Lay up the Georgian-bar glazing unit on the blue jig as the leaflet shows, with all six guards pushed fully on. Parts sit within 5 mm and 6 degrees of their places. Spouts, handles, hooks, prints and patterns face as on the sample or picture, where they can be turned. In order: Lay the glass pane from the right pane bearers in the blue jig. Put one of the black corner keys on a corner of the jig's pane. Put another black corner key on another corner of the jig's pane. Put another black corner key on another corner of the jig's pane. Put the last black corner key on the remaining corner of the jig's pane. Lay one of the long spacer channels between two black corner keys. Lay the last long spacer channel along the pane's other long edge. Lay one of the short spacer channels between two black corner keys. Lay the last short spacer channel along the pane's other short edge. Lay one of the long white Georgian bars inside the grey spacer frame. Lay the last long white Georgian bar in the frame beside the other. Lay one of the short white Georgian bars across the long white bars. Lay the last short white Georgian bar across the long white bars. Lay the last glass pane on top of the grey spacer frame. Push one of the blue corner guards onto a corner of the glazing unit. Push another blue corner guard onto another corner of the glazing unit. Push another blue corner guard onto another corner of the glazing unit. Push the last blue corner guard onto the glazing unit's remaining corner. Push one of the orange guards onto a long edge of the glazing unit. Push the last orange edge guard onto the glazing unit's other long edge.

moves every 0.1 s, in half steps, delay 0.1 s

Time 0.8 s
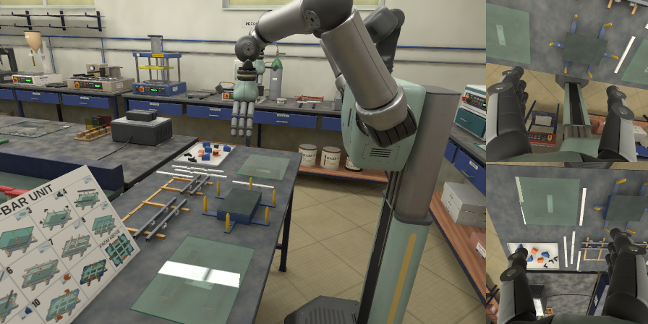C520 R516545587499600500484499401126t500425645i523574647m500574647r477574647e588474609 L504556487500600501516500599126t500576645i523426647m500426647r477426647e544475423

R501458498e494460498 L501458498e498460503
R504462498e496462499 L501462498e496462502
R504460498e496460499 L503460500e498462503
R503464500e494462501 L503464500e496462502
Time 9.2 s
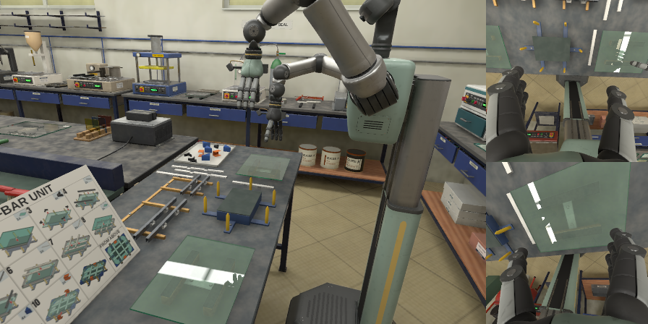C520 R539603610494598483541518589126t500425645i523574647m500574647r477574647e602516665 L510544528500600500530500595126t500576645i523426647m500426647r477426647e539462458

R515518520516486494500e476484488
R513514519515488496500e478484487
R510510517514490498500e483488490
R508506513511492498500e486492492
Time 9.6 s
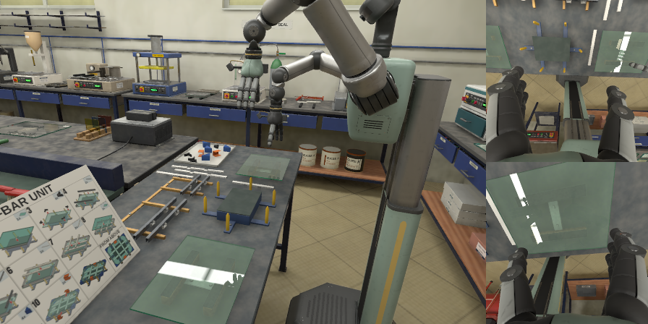C520 R542607616498600496532505595126t500425645i523574647m500574647r477574647e597511662 L510545528500600500530500595126t500576645i523426647m500426647r477426647e539462458

R508504510507494497500e487492491
R505504506506496499500
R505502503
hold
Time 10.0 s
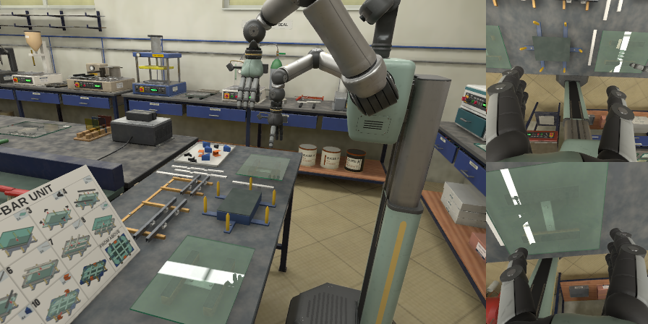C520 R543609618500600500529500596126t500425645i523574647m500574647r477574647e596510661 L510544528500600500530500595126t500576645i523426647m500426647r477426647e539462458

R501498498501500498500
hold
R501498498500500500500
Rt500501500i500499500m500499500r500499500 Lt500498500i500501500m500501500r500501500
